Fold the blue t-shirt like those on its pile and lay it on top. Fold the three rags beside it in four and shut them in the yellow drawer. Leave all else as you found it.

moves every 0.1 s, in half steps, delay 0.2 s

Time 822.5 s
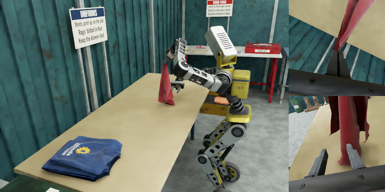C522 R551675696461531413409500541043e640661771 L530608684447571547460527413002e549598593

R513498491500518500497
R513498491502518498500
R513498493502516500500
R513500493500516500500
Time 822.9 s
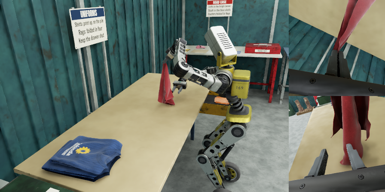C522 R554675694450531419415500553040e645658774 L530608684447571547460527413002e549598593

R513500491500518500500e509466513
R509498487500516500500e497458512
R505498487500514500500e495474507
R502500484500514500497e496504498
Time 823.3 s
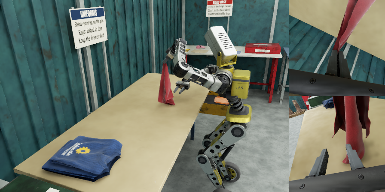C522 R557675692440531427423500563040e647651776 L530608684447571547460527413002e549598593

R500500480498516500500e503544488
R498500480498518500500e508572477
R498500484500520500500e509578471
R498500484500522500500
